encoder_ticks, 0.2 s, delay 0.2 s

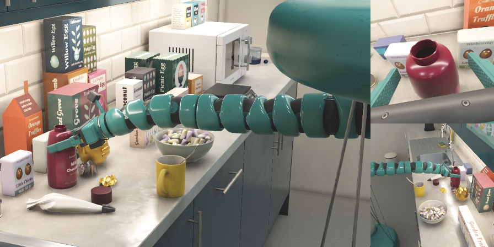R joints -52 28 4 1 27 -7 -28, 719 510 125, 54 75 -39, 81 -58 0, 110. Torso joints 687. Camera -813 869 642, 86 -41 -29, -43 -90 2
1451,2363,2097,2058,2356,1963,1725,110,687

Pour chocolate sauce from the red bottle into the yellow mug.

1523,2376,2047,2029,2377,1992,1686,110,687
